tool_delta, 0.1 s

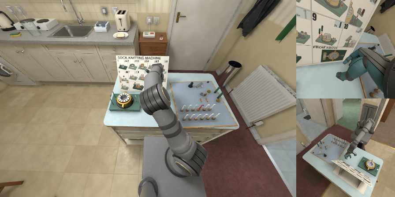R 73 583 545, -25 96 -12, 70 27 66, 20, tips 13 14 104, 13 57 105, 5 37 62. Base. Camera 698, 0 81 58, 100 0 0

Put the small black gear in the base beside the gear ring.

R464569474493503491500t500503500i500505500m500499501
